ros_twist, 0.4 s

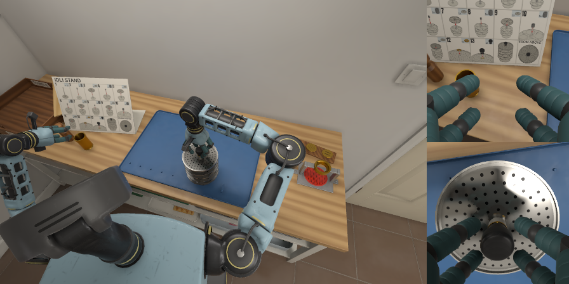R 449 -92 216, 0 0 -100, 37 93 0, 30, tips 19 -23 131, 19 23 131, -19 23 131, -19 -24 131. L 481 470 272, 76 0 -64, 0 -100 0, 34, tips 19 25 131, 19 -25 131, -19 -26 131, -19 26 131. Base. Camera -13 -201 892, 60 6 -80, 6 -100 -4

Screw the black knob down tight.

right_twist: {linear: {x: -0.001, y: 0.000, z: 0.004}, angular: {x: 0.00, y: 0.00, z: 0.01}}
right_gripper: {position: 0.024}
right_thumb: {thumb_x: 0.000, thumb_y: 0.013, thumb_z: 0.001}
right_index: {index_x: 0.000, index_y: -0.013, index_z: 0.001}
right_middle: {middle_x: 0.000, middle_y: -0.012, middle_z: 0.000}
right_ring: {ring_x: 0.000, ring_y: 0.014, ring_z: 0.000}
left_twist: {linear: {x: 0.000, y: 0.000, z: 0.000}, angular: {x: 0.00, y: 0.00, z: 0.00}}
left_gripper: {position: 0.034}
left_thumb: {thumb_x: 0.000, thumb_y: 0.000, thumb_z: 0.000}
left_index: {index_x: 0.000, index_y: 0.000, index_z: 0.000}
left_middle: {middle_x: 0.000, middle_y: 0.000, middle_z: 0.000}
left_ring: {ring_x: 0.000, ring_y: 0.000, ring_z: 0.000}
cmd_vel: {linear: {x: 0.000, y: 0.000}, angular: {z: 0.000}}
